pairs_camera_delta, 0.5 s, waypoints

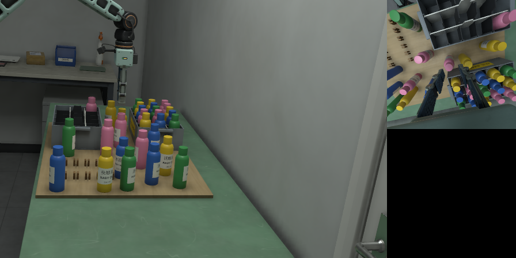R -270 -121 1753, -10 95 29, -23 -30 92, 44. Base. Camera 609, 11 -95 -28

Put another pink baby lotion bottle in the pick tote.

position x=+5 y=+24 z=-3 rotation rx=-0.2 ry=+0.0 rz=+0.0 | base forward=+0 left=+0 turn_left=+0.0
